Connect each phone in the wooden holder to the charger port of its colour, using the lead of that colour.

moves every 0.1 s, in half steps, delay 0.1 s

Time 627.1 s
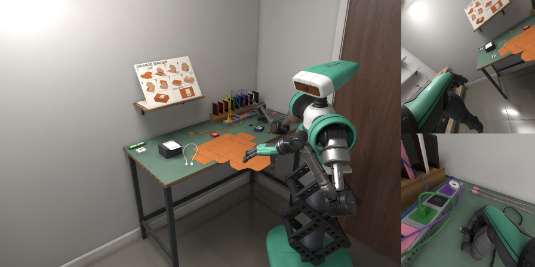C524 R614728805477592533580499559003t518531606i519557608m506543574r490540566l479539560e623695691 L555657513477596515581527449096t515512623i521394624m504394625r487393622l472396602e630686481

R498496499t500507498i501494497l501500497
R500490500t500505498m500500497r500500497
R503486502t500503499i501495498m500500497r500500497l501501497
R505488504t500501499i501496498m500500497
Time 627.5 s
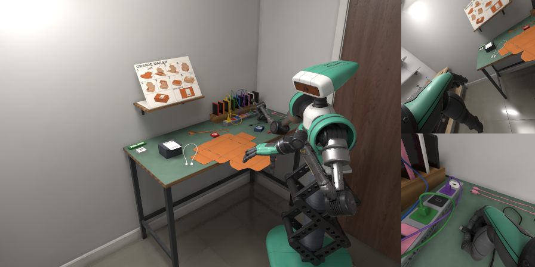C524 R614726805477592532580499559002t518533606i518557608m506543570r490540562l479539556e623695692 L555657513477596515581527449096t515512623i521394624m504394625r487393622l472396602e630686481

R508492506m500500497r500500497
R510498507m500500497r500501498l500501498
R510500507m500501498
R506508509
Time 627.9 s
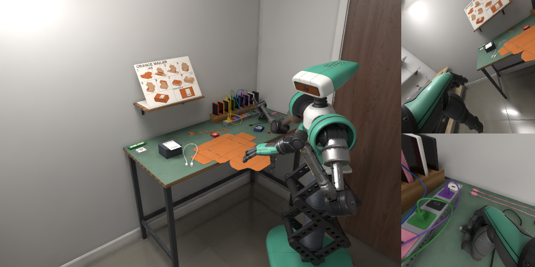C524 R616725807477592532580499559002t518533606i519557608m506544566r490541559l479541553e623694693 L555657513477596515581527449096t515512623i521394624m504394625r487393622l472396602e630686481

R501516508
R501516506
R500512503
hold
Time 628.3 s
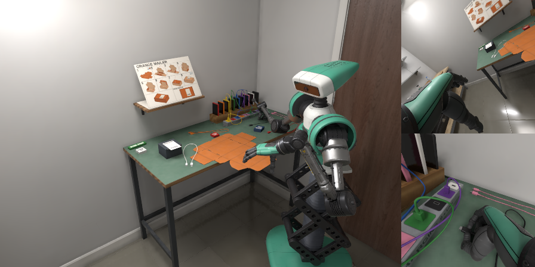C524 R616728808477592533580499559002t518533606i519557608m506544566r490541559l479541553e624693694 L555657513477596515581527449096t515512623i521394624m504394625r487393622l472396602e630686481

Rt499503499m500500499r500501499
Rt499503498i500495498m500500498r500501498l500500499
Rt500504498i501494498
R500502503500500500500t500505497i501493497m500501498r500501498l500501498
hold
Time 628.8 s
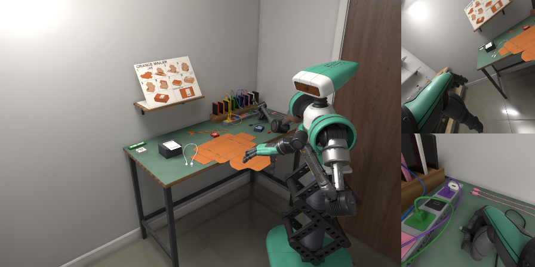C524 R616727808477592533580499559002t518533606i519557608m506544564r490542557l478541552e624693694 L555657513477596515582527449096t515512623i521394624m504394625r487393622l472396602e630686481

hold
R500502500
hold
R500500500
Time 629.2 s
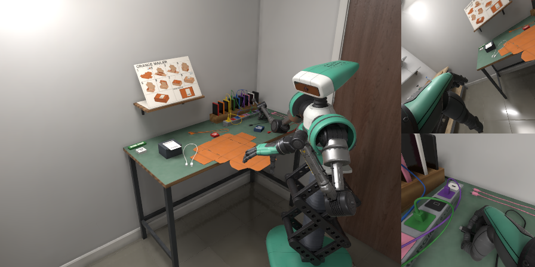C524 R616727808477591533580499559003t518533606i518557608m506545563r490543556l478542551e624694694 L555657513477596515581527449096t515512623i521394624m504394625r487393622l472396602e630686481

hold
hold
hold
Rt499503498i501495498
Rt500501499i500498499
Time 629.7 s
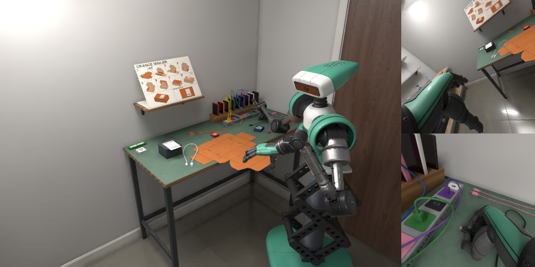C524 R616727808477592533580499559003t518533606i518557608m506545563r490543556l478542551e624693694 L555657513477596515581527449096t515512623i521394624m504394625r487393622l472396602e630686481

Rt500499500i500501500
Rt500498500
Rt500497500i500502500
Rt500497500i499503500
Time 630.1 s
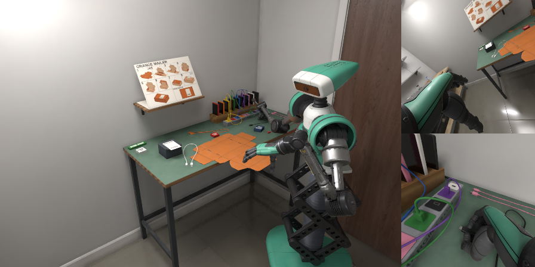C524 R616727808477592533580499559005t518532606i518558608m506545563r490543556l478542551e624693694 L555657513477596515581527449096t515512623i521394624m504394625r487393622l472396602e630686481

Rt500494501i499508500m500499502r500499501l500499501
Rt499494501i498510500m500499505r500498504l500500503
Rt499495501i499510500m500498507r500499504l500498505
Rt499496500i500504500m500499507r500499503l500499503
